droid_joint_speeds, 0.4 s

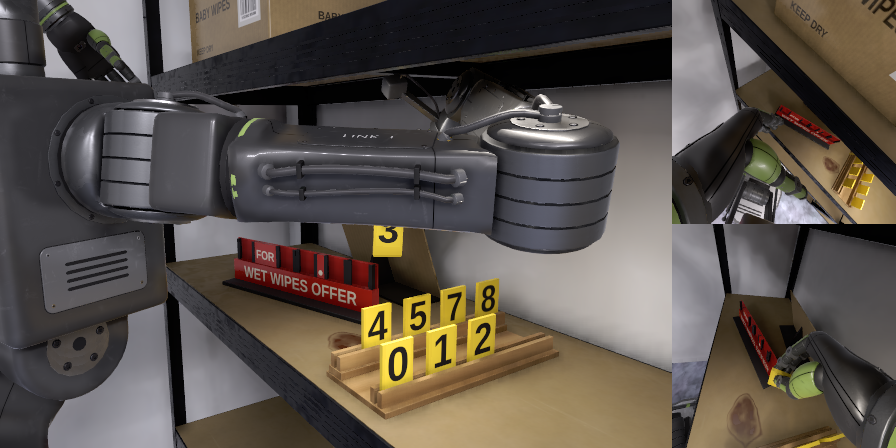R joints 81 73 -68 109 117 -62 1, 427 -221 183, -20 38 -90, 78 62 8, 0, tips 15 38 124, 23 53 125, 6 53 125, -10 42 56, -22 42 51. L joints 136 68 -66 133 121 -93 136, 270 154 385, 15 -76 -63, -75 -50 43, 96, tips 15 12 123, 21 -106 124, 4 -106 125, -13 -107 122, -28 -104 102. Torso joints 463. Base. Camera -258 -628 318, 79 58 -18, 59 -81 -1

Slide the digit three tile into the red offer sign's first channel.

[0.14, -0.37, -0.30, 0.48, -0.89, 0.44, 1.27, 1.00, 0.000, 0.000, 0.000, 0.000, 0.000, 0.000, 0.000, 0.000, 0.000, 0.000, 0.000, 0.000, 0.000, 0.000, 0.000, 0.00, 0.00, 0.00, 0.00, 0.00, 0.00, 0.00, 0.00, 0.000, 0.000, 0.000, 0.000, 0.000, 0.000, 0.000, 0.000, 0.000, 0.000, 0.000, 0.000, 0.000, 0.000, 0.000, 0.000, 0.000, 0.000, 0.000]
